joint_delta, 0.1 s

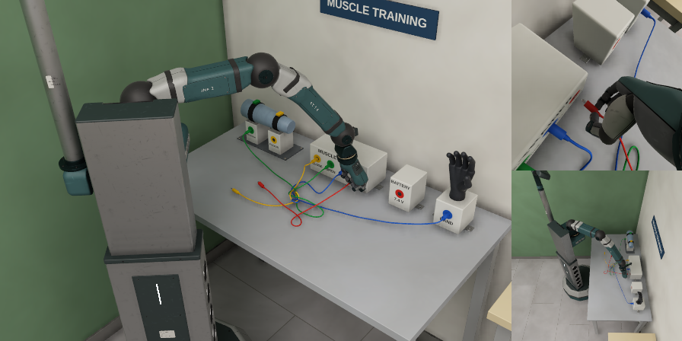R joints 76 78 65 26 62, 253 -603 51, 48 24 -84, -56 -65 -51, 2, tips 18 34 106, 19 56 108, 7 45 63. Torso joints 799. Base. Camera -1363 -349 1228, 83 3 -56, 0 -100 -6

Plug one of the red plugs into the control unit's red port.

R496508481505475499t500504498i501494497m500500500 B500500500
